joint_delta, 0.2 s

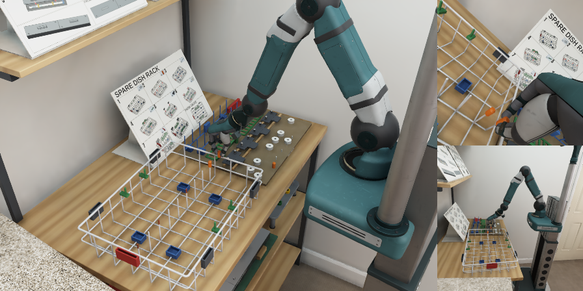R joints -3 28 133 -18 -1, 512 38 136, 0 -1 -100, 100 6 0, 1, tips 16 35 124, 17 56 126, 7 45 63. Torso joints 751. Base. Camera -190 963 998, 49 -65 -58, -79 -61 0

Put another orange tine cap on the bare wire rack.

R427514473508503499t501509498i500492497m500500500 B500500500
